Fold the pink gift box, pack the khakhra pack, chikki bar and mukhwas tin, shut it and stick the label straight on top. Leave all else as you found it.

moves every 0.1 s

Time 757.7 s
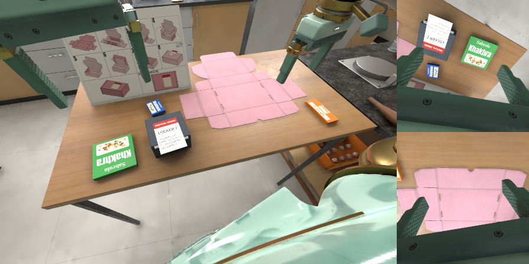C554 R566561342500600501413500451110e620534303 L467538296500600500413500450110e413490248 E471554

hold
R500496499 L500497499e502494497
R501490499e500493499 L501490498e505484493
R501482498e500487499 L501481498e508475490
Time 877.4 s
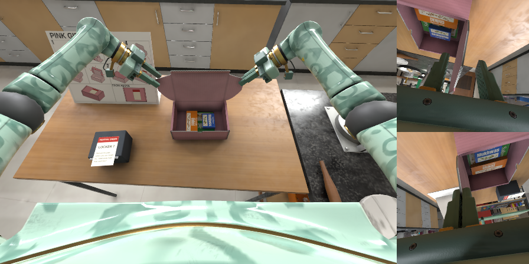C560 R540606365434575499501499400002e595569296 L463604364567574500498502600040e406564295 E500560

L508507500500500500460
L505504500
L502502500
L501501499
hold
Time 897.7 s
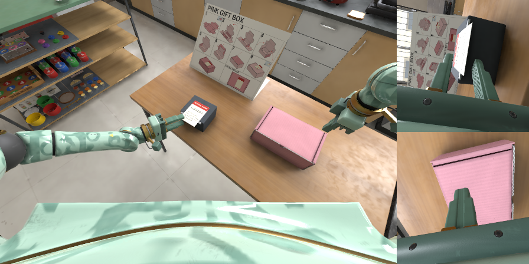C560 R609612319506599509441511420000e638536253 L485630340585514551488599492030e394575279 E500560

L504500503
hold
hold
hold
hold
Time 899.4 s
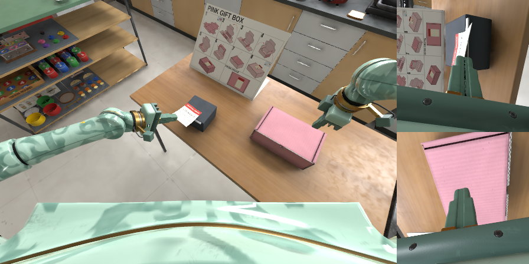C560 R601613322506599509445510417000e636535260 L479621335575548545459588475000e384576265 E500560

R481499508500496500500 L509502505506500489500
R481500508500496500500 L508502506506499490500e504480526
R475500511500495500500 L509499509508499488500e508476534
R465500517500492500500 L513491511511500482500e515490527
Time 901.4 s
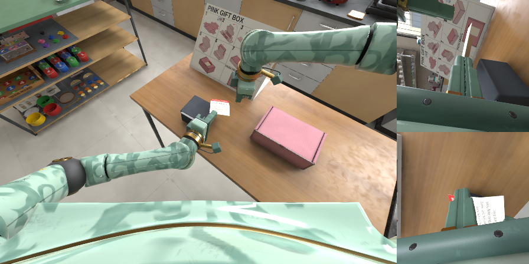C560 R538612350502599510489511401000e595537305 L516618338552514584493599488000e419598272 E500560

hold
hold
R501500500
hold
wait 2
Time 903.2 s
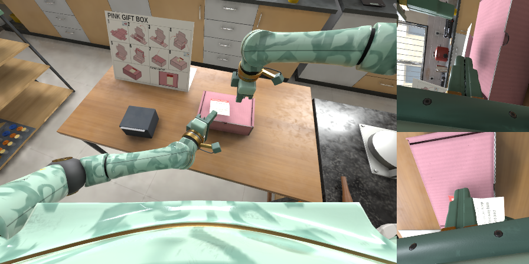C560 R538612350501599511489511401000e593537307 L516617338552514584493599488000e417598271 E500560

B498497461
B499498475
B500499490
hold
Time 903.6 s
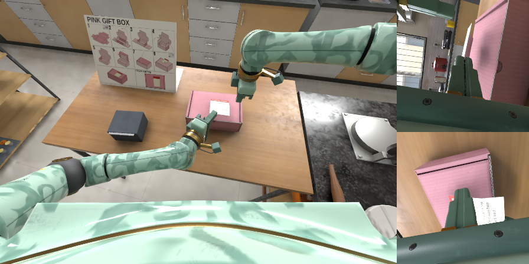C560 R538612350501599511489511401000e595537305 L515618338552514584493599488000e418598272 E500560

hold
hold
hold
R501500520500499500500 L501499517500499500500
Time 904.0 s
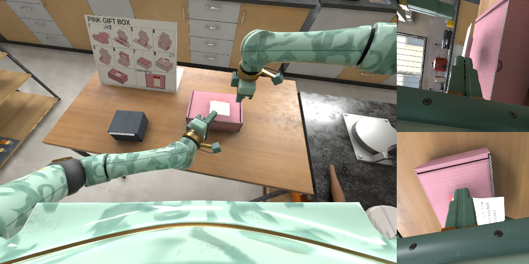C560 R538612350501599511489511401000e595537305 L515618338552514584493599488000e418598272 E500560

R501500537500497500500 L502499532500497500500
R501501527 L501500524
R500500509 L500500508
hold
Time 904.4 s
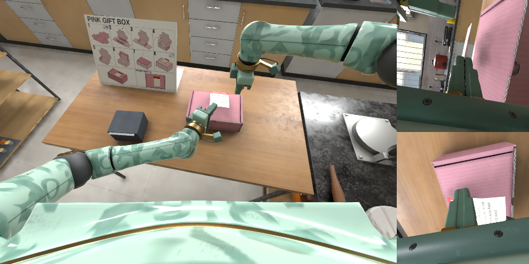C560 R538613360501600510491510401000e590539307 L516618347550514586493599487000e422596276 E500560

hold
hold
L500500500
R500500500 L500500499
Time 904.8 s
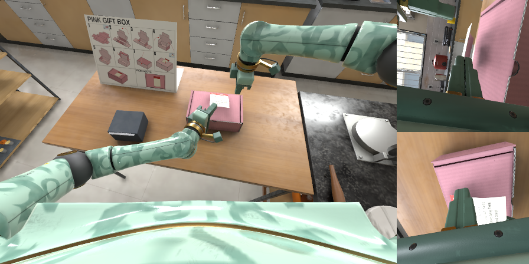C560 R538612360501599510491510401000e590539307 L516617347550514586493599487000e422596276 E500560

L501500499
hold
L500500500
hold
hold
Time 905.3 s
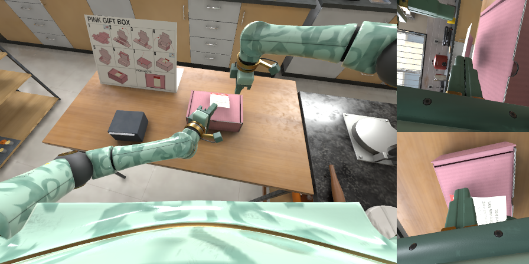C560 R538613360501599510491510401000e590539307 L516618347550514586493599487000e422596276 E500560

R492502504 L499506497
R484506510 L499512495500501500500
R475510515500501500500 L499514495
R469514517 L499515496500501500500
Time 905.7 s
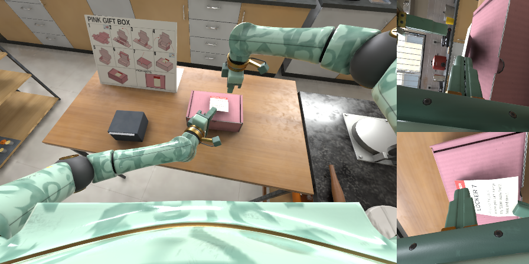C560 R530616365501600510490510401000e581542309 L516623345551514585493599488000e422598274 E500560

R474523514501501500500 L500515496
R482532510 L500513497
R492531505 L500508498
R498525501
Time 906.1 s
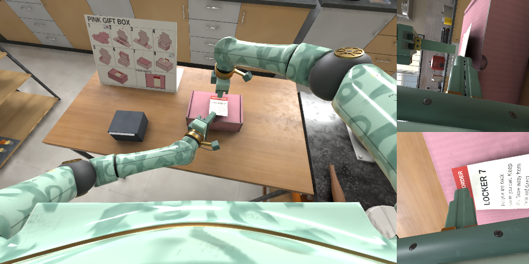C560 R523629368501599510490510401000e568551310 L516628345551514585493599488000e423600272 E500560

R500517500
R500509500 L501499499500500501514
R500506500 L501498499
L500496500
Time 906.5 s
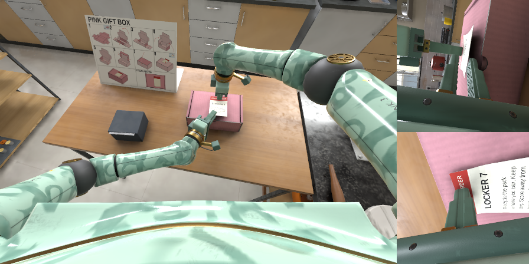C560 R523631369501599511490511401000e566553310 L516627345551514585492599488014e424600273 E500560

L499496501
L499497500
L498497497
L495496492
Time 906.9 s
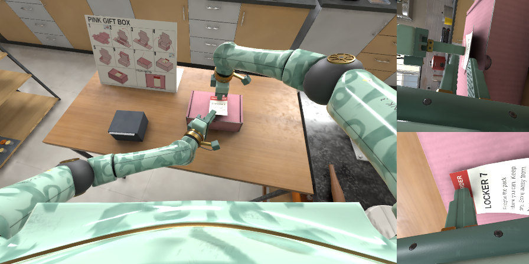C560 R523631369501599511490511401000e566553310 L515625344551515585492599488014e422599272 E500560

L489495484
L486493479
L487493481
R500505499 L490494486501500499500
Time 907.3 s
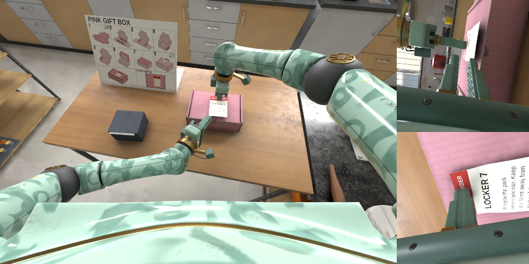C560 R523631369501599511490511401000e566553310 L510623335551515585492599488014e415599268 E500560

R500500498 L490491484
R499495493 L487487479500500500526e482496492
R497495479e517489501 L486484477
R497498468 L487482478
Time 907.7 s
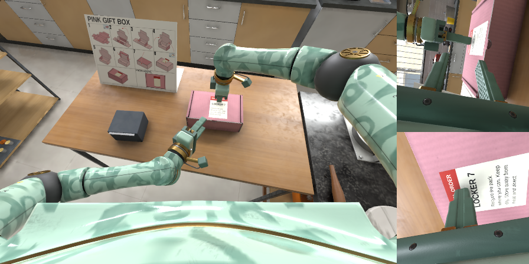C560 R522630363501599511490511401000e571551310 L504617325551514585492599488040e408598263 E500560

R498504475 L488480479
R499509490 L488480481
R499508497 L490484486
L493488490
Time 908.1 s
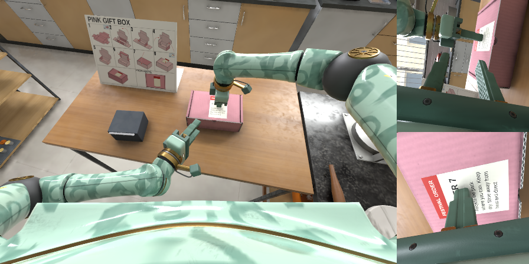C560 R522631359501599511490512401000e574550310 L500610319551514585492599488040e401596260 E500560

R500500497 L497494495
R499496492
R497495479
R497497469
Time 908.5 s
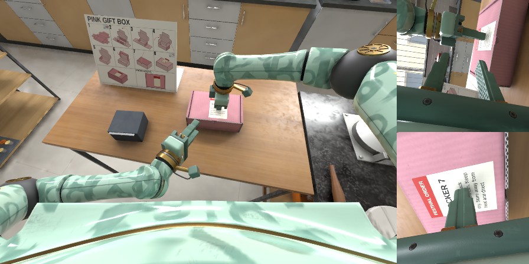C560 R521630352501599511490511401000e577549309 L499608317551514585493599488040e400595259 E500560

R498504476
R499510490
R499508498499500500500
R499504499
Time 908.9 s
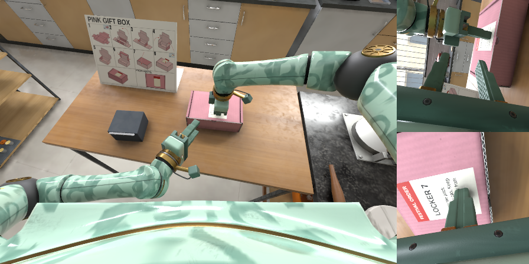C560 R521632348501599511490511401000e579549309 L499608317551514585493599488040e400595259 E500560

R499496499
R501486499499500500540
R511474501
R523469501
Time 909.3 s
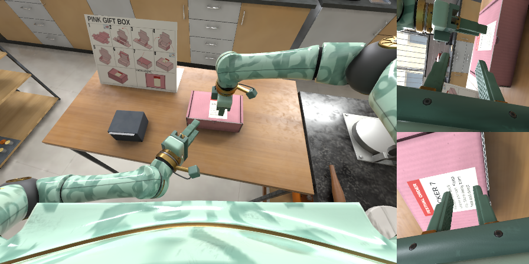C560 R524624348501599510490511401040e582545309 L499608317551514585493599488040e400595259 E500560

R533475502e530480492
R540482503
R542485503500500500500
R541485502
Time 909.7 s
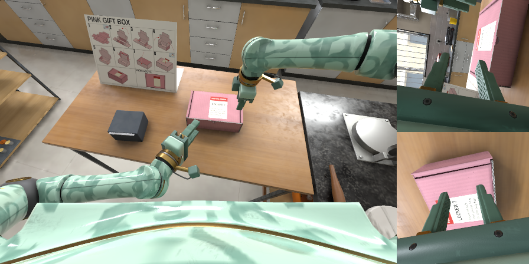C560 R542616349501599511490511401040e596538304 L499608317551514585493599488040e400595259 E500560

R533488501
R524492501
R512496501
hold
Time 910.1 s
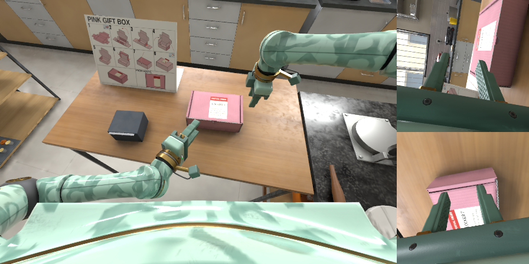C560 R550613350501599511490511401040e604537300 L499608317551514585493599488040e400595259 E500560

R500499500
hold
hold
hold
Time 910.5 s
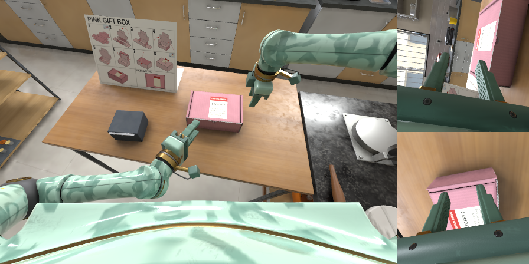C560 R551613350501599511490511401040e604537300 L499608317551514585493599488040e400595259 E500560

R499500499
hold
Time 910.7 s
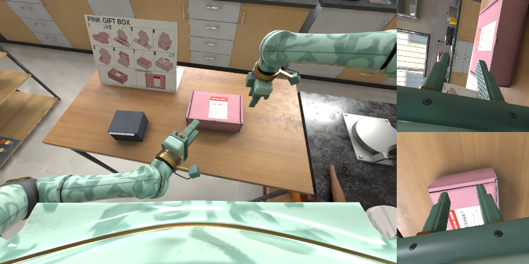C560 R550613350501599511490511401040e604537300 L499608317551514585493599488040e400595259 E500560

hold
hold
hold
hold
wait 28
done
